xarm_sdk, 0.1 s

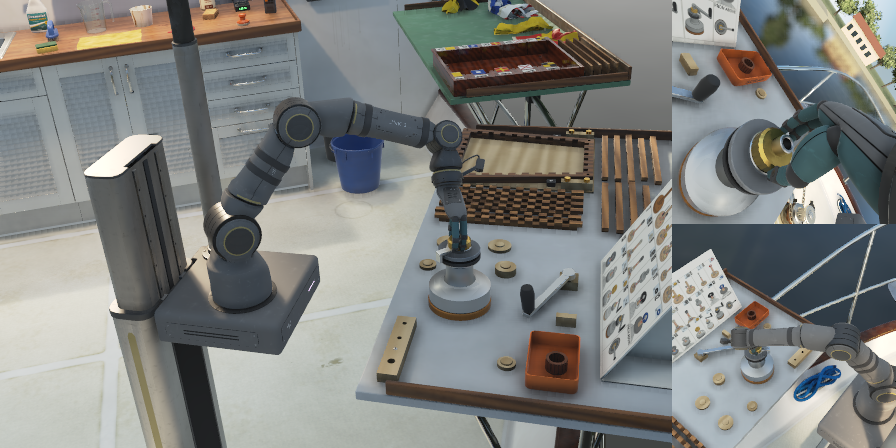R 506 128 158, 0 0 -100, 30 -95 0, 35, tips 5 16 103, 19 65 105, 3 63 105. Base. Camera 727 -1302 1003, -28 83 -48, 96 28 -8
arm.set_servo_cartesian([506.5, 127.8, 157.9, 179.9, 0.3, 17.3])
arm.set_gripper_position(373)
arm.move_thumb(4.5, 16.1, 103.4)
arm.move_index(18.5, 65.4, 105.3)
arm.move_middle(3.2, 62.7, 104.8)
base.move(0.0, 0.0, 0.0)

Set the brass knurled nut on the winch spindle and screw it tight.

arm.set_servo_cartesian([508.3, 129.4, 159.0, 179.9, 0.0, 8.8])
arm.set_gripper_position(206)
arm.move_thumb(25.5, 44.8, 93.6)
arm.move_index(16.5, 45.5, 100.4)
arm.move_middle(4.2, 53.3, 101.8)
base.move(0.1, 0.2, 0.0)
